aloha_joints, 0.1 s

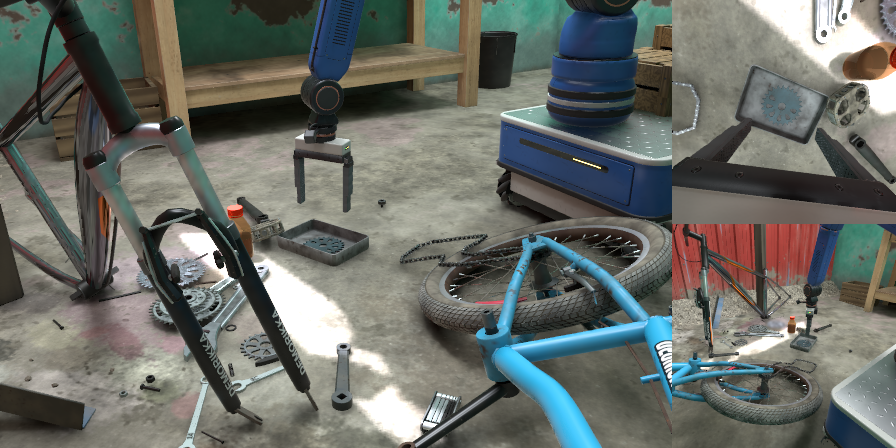R joints 14 60 104 -8 14 -44, 950 -244 117, 2 -4 -100, 62 -79 4, 118. Camera 1532 1149 691, -37 -84 -39, -91 42 -4
[0.236, 1.041, 1.824, -0.144, 0.247, -0.762, 0.92]

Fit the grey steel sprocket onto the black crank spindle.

[0.237, 1.114, 1.765, -0.031, 0.257, -0.837, 0.92]
